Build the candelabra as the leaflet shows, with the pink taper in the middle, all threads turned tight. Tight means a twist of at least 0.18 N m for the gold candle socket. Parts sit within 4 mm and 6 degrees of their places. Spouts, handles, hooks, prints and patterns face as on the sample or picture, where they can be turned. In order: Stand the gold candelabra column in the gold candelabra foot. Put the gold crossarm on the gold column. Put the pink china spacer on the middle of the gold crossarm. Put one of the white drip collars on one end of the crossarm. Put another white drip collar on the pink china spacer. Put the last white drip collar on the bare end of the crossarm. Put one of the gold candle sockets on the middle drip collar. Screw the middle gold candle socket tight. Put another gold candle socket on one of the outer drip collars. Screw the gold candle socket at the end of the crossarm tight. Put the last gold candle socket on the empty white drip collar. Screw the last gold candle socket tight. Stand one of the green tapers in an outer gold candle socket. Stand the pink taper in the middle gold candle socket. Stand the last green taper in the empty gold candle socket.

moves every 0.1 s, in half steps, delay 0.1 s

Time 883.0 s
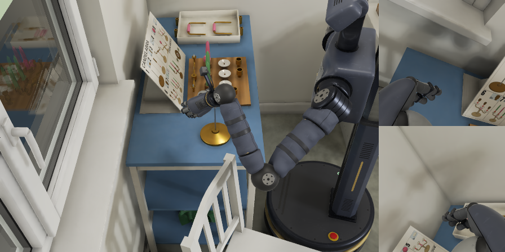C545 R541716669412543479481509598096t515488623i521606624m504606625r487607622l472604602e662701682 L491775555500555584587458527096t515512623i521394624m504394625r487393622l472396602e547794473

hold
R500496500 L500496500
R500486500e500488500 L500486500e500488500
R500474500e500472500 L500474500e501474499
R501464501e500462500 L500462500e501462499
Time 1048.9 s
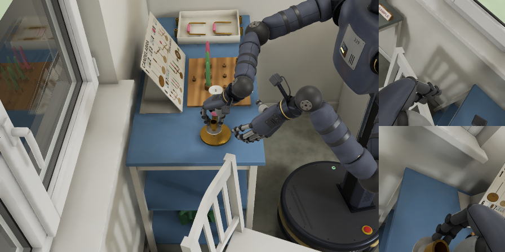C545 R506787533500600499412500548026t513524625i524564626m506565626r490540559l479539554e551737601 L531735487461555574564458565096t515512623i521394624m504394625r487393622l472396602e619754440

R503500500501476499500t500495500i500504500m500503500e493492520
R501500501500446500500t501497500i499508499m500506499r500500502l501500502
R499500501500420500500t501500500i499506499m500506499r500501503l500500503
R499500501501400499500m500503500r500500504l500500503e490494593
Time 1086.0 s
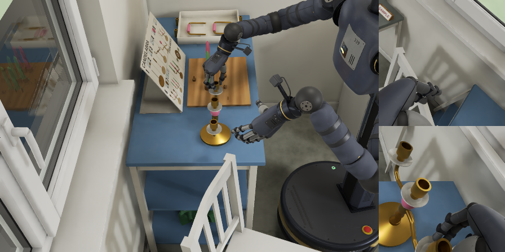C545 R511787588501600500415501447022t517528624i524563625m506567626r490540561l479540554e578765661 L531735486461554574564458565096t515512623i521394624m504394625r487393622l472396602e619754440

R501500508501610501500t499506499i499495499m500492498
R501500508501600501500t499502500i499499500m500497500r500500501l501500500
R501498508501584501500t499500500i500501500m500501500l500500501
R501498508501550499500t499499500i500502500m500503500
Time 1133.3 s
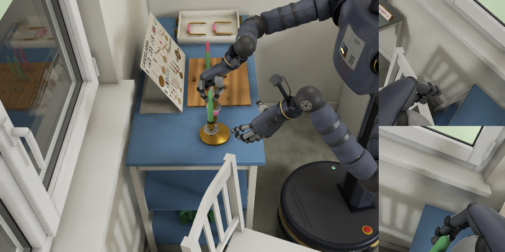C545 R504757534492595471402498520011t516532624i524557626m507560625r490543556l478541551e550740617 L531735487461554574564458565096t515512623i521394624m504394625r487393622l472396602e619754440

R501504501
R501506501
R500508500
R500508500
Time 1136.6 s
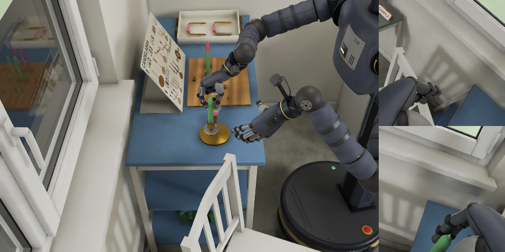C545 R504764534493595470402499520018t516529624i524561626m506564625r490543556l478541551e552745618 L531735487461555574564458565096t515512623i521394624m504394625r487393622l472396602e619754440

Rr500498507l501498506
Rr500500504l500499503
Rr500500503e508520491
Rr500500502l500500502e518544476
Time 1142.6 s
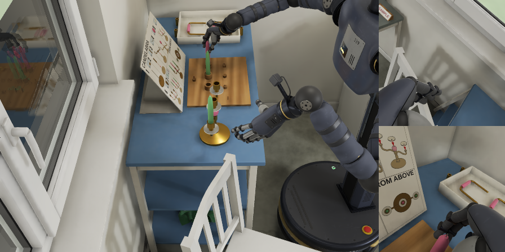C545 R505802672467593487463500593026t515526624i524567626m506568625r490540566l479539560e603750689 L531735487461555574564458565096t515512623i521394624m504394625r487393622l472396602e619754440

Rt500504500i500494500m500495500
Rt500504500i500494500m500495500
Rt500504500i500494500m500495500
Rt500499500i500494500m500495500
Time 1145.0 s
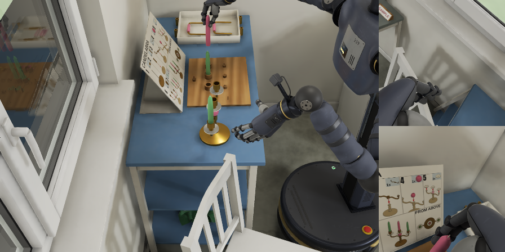C545 R505756652475594479434500575011t515532624i524558625m506560625r490543556l478542551e594739689 L531735487461555574564458565096t515512623i521394624m504394625r487393622l472396602e619754440

R503462403501480499500e436514454
R502466401501480499500e435508450
R502472401501480499500
R501478399501480499500
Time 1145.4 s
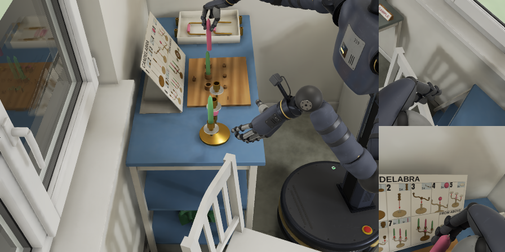C545 R506747631479595476424499565011t515533624i524558626m506560625r490543556l478542551e581743679 L531735487461555574564458565096t515512623i521394624m504394625r487393622l472396602e619754440

R502484398500480500500e446496447
R502490398500478500500e453482456
R504498399501478499500e456474459
R504504399500480497500e457484452
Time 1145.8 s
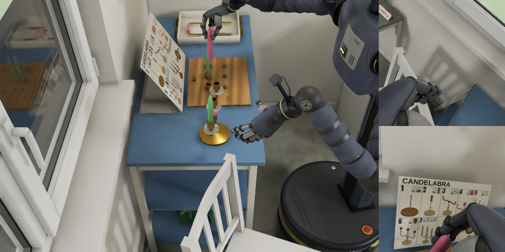C545 R507744608483595474415499552011t515533624i524558626m506560625r490543556l478542551e568742668 L531735487461555574564458565096t515512623i521394624m504394625r487393622l472396602e619754440

R502510398499482499500e461500441
R501514397500480500500e465508437
R502516398500480500500
R502518401501480499500
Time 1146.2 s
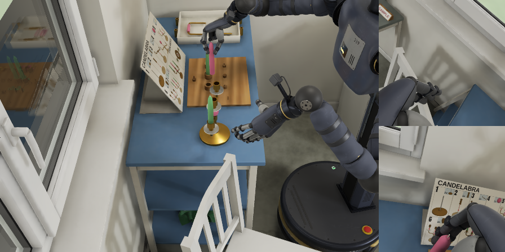C545 R507746586488596473408500539011t515533624i524558626m506560625r490543556l478542551e560741655 L531735487461555574564458565096t515512623i521394624m504394625r487393622l472396602e619754440

R503516406501482499500
R503516418500484500500
R502520443499490501500
R501522472500494500500
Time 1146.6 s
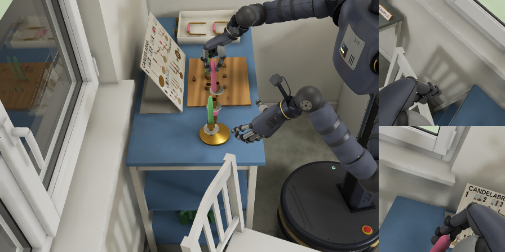C545 R508750565493596473403500526011t515533624i524558626m506560625r490543556l478542551e554743641 L531735487461555574564458565096t515512623i521394624m504394625r487393622l472396602e619754440

R501514490
hold
hold
hold
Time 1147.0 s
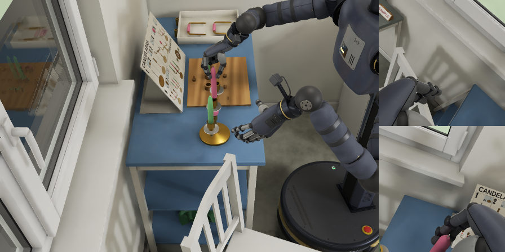C545 R508753561494596473403501523011t515533624i524558626m506560625r490543556l478542551e554744638 L531735487461555574564458565096t515512623i521394624m504394625r487393622l472396602e619754440

R500506503493500502500
R499510504490500502500
R499508504493500502500
hold
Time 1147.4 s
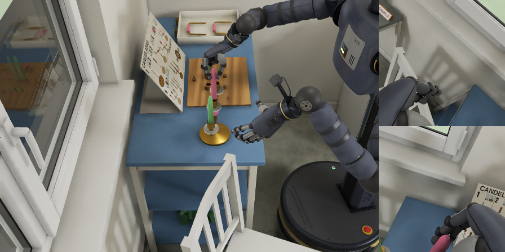C545 R508754561493595470403501523011t515533624i524558626m506560625r490543556l478542551e555746640 L531735486461554574564458565096t515512623i521394624m504394625r487393622l472396602e619754440

hold
hold
hold
R500500500
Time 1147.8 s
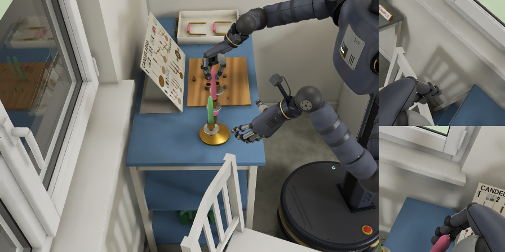C545 R508754562493594468403500523011t515533624i524558626m506560625r490543556l478542551e556746641 L531735487461555574564458565096t515512623i521394624m504394625r487393622l472396602e619754440

R500502500
R500506500
R500508500
R500508500
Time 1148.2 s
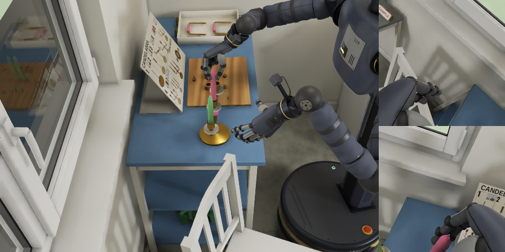C545 R508755562493594468403500523011t515533624i524558626m506560625r490543556l478542551e556747641 L531735487461555574564458565096t515512623i521394624m504394625r487393622l472396602e619754440

R501508501
R501510501
R500510500501500499500
R500508500
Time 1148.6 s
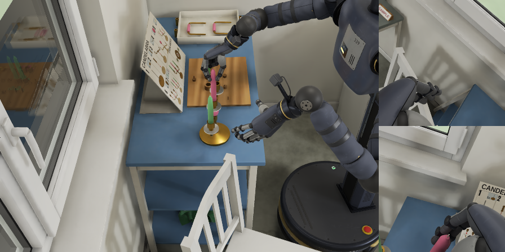C545 R508756562492594468403500523011t515533624i524558626m506560625r490543556l478542551e556748641 L532735487461555574564458565096t515512623i521394624m504394625r487393622l472396602e619754440

hold
Rt500513496i498492497m500494498
hold
R500508500t501515495i498491496m500493497
R500516500t501519493i498489496m500491496e502500507
R500526500
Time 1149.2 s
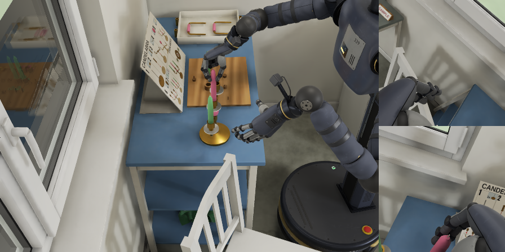C545 R508757562493594468403500523011t515533624i524557625m506560625r490543556l478542551e556748641 L532735487461555574564458565096t515512623i521394624m504394625r487393622l472396602e619754440

R499530501t501520493
R499534501
R499534501
R500532500
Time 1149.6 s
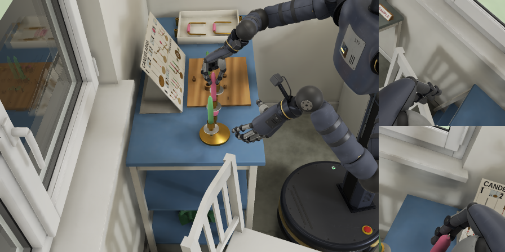C545 R508761562493594468403500523011t515533624i524557625m507560625r490543556l478542551e557749642 L532735487461554574564458565096t515512623i521394624m504394625r487393622l472396602e619754440

R500526500
hold
R499520501
R499514501
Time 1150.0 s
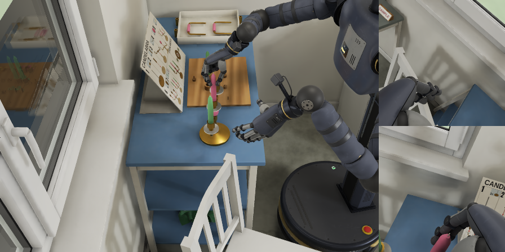C545 R508762562492594467403499523010t515533624i525557625m507560625r490543556l478542551e558750643 L532735487461554574564458565096t515512623i521394624m504394625r487393622l472396602e619754440

R499508501
R500504500
R500504500t503519493
hold
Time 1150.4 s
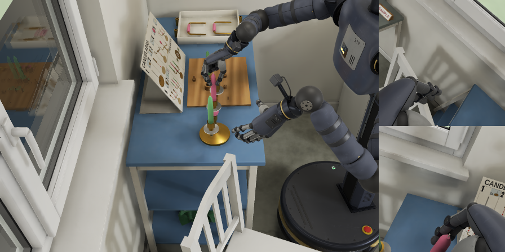C545 R508762562493594468403500523010t514533624i525557625m507560625r490543556l478542551e557750642 L532735487461555574564458565096t515512623i521394624m504394625r487393622l472396602e619754440

hold
R500504500t501510497i498495498m499495498
R500502500t499500500i500499500m500499500
Rt500498500i500501500m500502500
R500498500t500498500i500503500m500503500
R500480500t500497500i500504500m500504500
R500456500t500492500i501512500m500508500r500499502l500499501
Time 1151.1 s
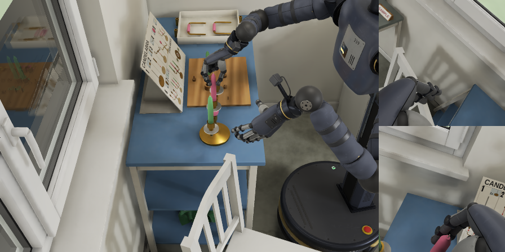C545 R508762562493595468403501523015t514531624i525559626m507562625r490543556l478542551e557749642 L531735487461555574564458565096t515512623i521394624m504394625r487393622l472396602e619754440

R500432500t500493500i500510499r501496503l501498505
R499422504500502500500t501496500i499507499r500499505l500499503
R500438524500512500500i499502500r500499504l501499505
R500464551500522500500r500501505l501499504e500478524
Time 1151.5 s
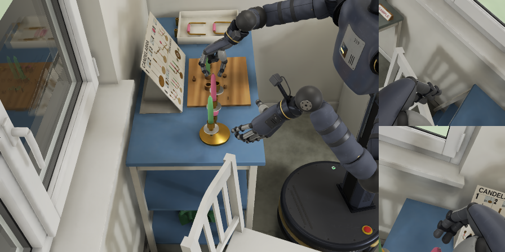C545 R508749562493595468403501524031t514524624i524570625m507570625r490540559l478540554e554743639 L531735487461555574564458565096t515512623i521394624m504394625r487393622l472396602e619754440

R499498579499526501500e516496551
R497526597499526501500r500500503l500499502
R496540604500526500500l500500502
R498540602500526500500r500500502
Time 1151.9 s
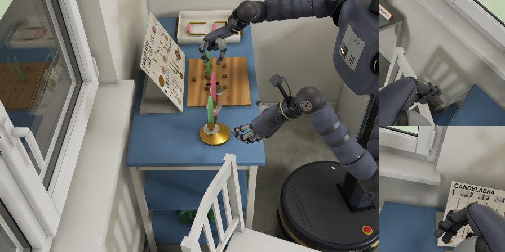C545 R507747577487594469409500541031t515524624i524570625m507570625r490541564l479539558e557743649 L531735487461554574564458565096t515512623i521394624m504394625r487393622l472396602e619754440

R498540599500526500500r500499501
R498540599501526501500e550504571
R498540602501528501500
R498540602499528501500
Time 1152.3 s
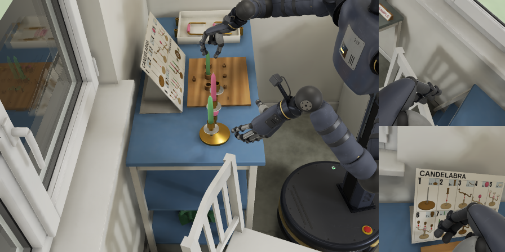C545 R506756599480594473418500558031t515524624i524570625m507570625r490540566l479539560e567746664 L531735487461554574564458565096t515512623i521394624m504394625r487393622l472396602e619754440

R496538601499526501500
R498538599500526500500
R498538599500526500500
R498540599500526500500
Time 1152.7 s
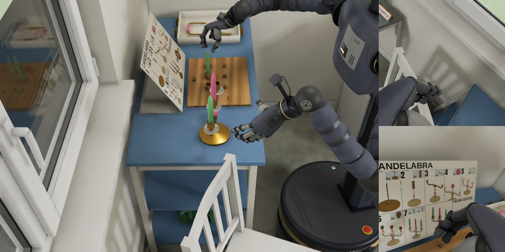C545 R505764622474594476432500573031t515524624i524570625m507570625r490540566l479539560e579745677 L531735487461555574564458565096t515512623i521394624m504394625r487393622l472396602e619754440

R496540601500526500500e548476542
R498540599500526500500
R498546584500526500500
R498550562500524500500
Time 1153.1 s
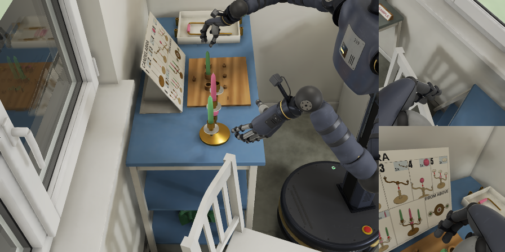C545 R505773644470594481447500585031t515524624i524570625m507570625r490540566l479539560e590741686 L531735487461555574564458565096t515512623i521394624m504394625r487393622l472396602e619754440

R499548534501516501500
R499540510501508501500
R501524499
R501508499
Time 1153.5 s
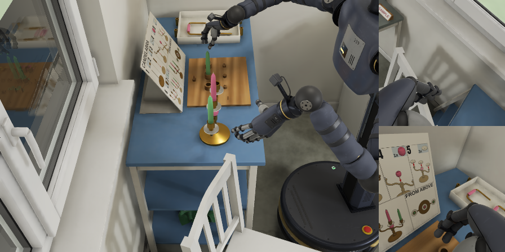C545 R504783653468594485458500591031t515524624i524570625m507570625r490540566l479539560e593743688 L531735487461555574564458565096t515512623i521394624m504394625r487393622l472396602e619754440

hold
hold
R500516500
R500532500499498501500
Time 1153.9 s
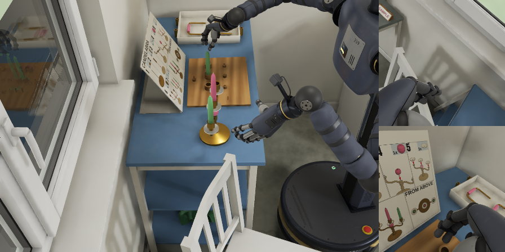C545 R504784653468594486459500591031t515524624i524570625m507570625r490540566l479539560e593743687 L531735487461555574564458565096t515512623i521394624m504394625r487393622l472396602e619754440

R500542500
R500544500
R501544499
R501542499
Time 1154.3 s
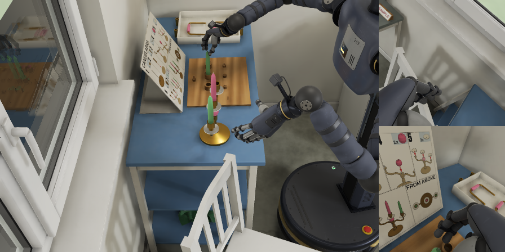C545 R504792653467593485458500591031t515524624i524570625m507570625r490540566l479539560e594746687 L531735487461555574564458565096t515512623i521394624m504394625r487393622l472396602e619754440

R500538500
R500532500t500503500i500496500m500497500
R500520500i500495500m500496500
R500508500t500503500i500495500m500496500
